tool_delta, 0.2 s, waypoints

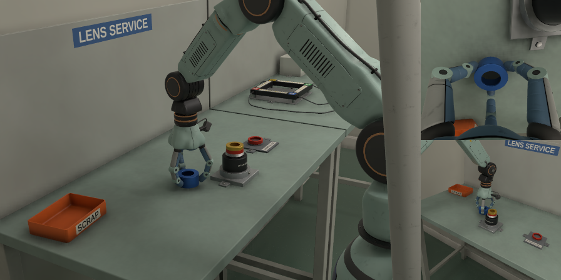R -71 565 1225, 0 100 0, 42 0 -91, 52, tips 0 -33 145, 29 17 145, -29 17 146. Base. Camera 590, -1 35 94, 100 2 0

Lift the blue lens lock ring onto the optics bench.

R500500507500500500486t500525490i467481482m535481481 B500500500
